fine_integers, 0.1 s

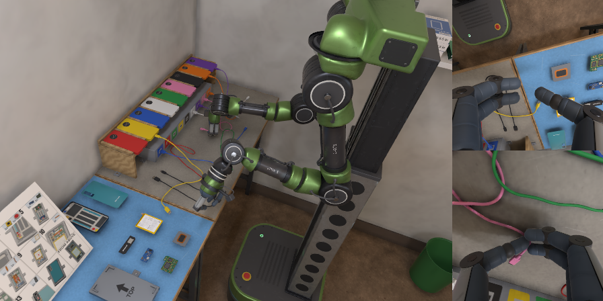R 518 -156 13, 8 1 -100, -52 85 -4, 0, tips 0 -7 130, 12 5 131, -12 6 131. L 328 332 122, 8 1 -100, 34 94 3, 18, tips 0 18 129, 12 -17 131, -12 -17 131. Base. Camera 83 1015 1063, 21 -70 -68, -93 -36 9
51848,-15645,1286,-8382,29493,-248,0,0,-667,13005,1152,482,13058,-1151,622,13114,32766,33168,12168,5371,30194,328,1849,0,1821,12916,1151,-1727,13073,-1152,-1749,13091,0,0,0

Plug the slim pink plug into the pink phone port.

51480,-15521,-3,-8499,29467,-246,0,0,-967,12855,1152,932,13008,-1151,972,13014,32761,33142,12177,5370,30194,333,1831,0,1827,12910,1151,-1662,13075,-1151,-1760,13084,18,7,3
